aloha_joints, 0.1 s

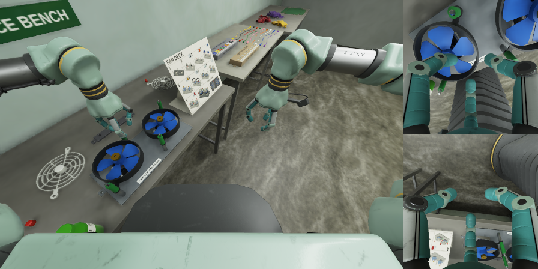R joints 106 46 -100 111 -113 107 83, 461 -223 208, 0 0 -100, -59 81 0, 50, tips 0 -33 147, 29 17 147, -29 16 147. L joints 111 58 -106 116 -113 106 -7, 428 299 202, -1 1 -100, 86 -50 -1, 49, tips 0 32 147, 28 -16 146, -28 -17 147. Torso joints 473. Base. Head 0 52. Camera 102 1 582, 62 0 -79, 0 -100 0
[1.936, 1.015, -1.844, 2.031, -1.972, 1.854, -0.129, 0.34, 0.000, 0.032, 0.147, 0.028, -0.016, 0.146, -0.028, -0.017, 0.147, 1.853, 0.805, -1.738, 1.933, -1.970, 1.862, 1.453, 0.35, 0.000, -0.033, 0.147, 0.029, 0.017, 0.147, -0.029, 0.016, 0.147, 0.473, 0.000, 0.000, 0.000, 0.001, 0.902]

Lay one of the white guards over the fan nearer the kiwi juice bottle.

[1.936, 1.200, -1.879, 2.017, -2.040, 1.885, -0.037, 0.34, 0.000, 0.033, 0.147, 0.027, -0.016, 0.147, -0.027, -0.016, 0.146, 1.853, 0.805, -1.739, 1.932, -1.971, 1.862, 1.453, 0.35, 0.000, -0.034, 0.147, 0.029, 0.017, 0.147, -0.028, 0.016, 0.147, 0.473, 0.000, 0.000, 0.000, 0.001, 0.902]
